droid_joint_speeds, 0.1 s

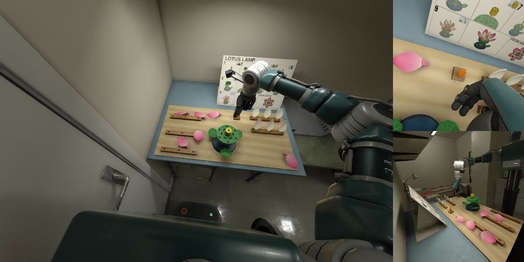R joints 81 40 -91 85 76 -81 70, 572 -148 167, -45 19 -87, 79 -36 -49, 38, tips 15 20 125, 24 73 126, 6 73 126, -10 40 66, -22 40 59. Torso joints 796. Base. Head 7 58. Camera 123 4 683, 53 6 -85, 11 -99 0

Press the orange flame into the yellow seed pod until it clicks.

[-0.22, 0.09, 0.30, -0.48, 0.27, 0.83, -2.14, 0.61, 0.000, 0.000, 0.000, 0.000, 0.000, 0.000, 0.000, 0.000, 0.000, 0.000, 0.000, 0.000, 0.000, 0.000, 0.000, 0.000, 0.000, 0.000, 0.00, 0.00, 0.00]
